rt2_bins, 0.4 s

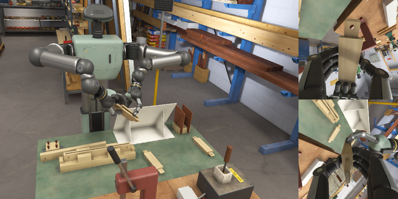R 586 18 444, -29 65 -70, -70 36 62, 21, tips 0 -21 145, 23 18 147, 0 18 147, -23 18 147. L 553 79 386, 66 -39 -64, 69 66 31, 43, tips 0 31 145, 23 -29 146, 0 -29 146, -23 -29 147. Base. Camera 1631 -262 1033, -83 34 -44, 35 93 7

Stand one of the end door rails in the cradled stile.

0 128 128 127 128 128 128 248 128 143 119 128 118 124 128 118 124 128 118 124 127 128 128 128 128 128 194 128 148 134 128 116 132 128 116 132 128 116 132 128 128 128
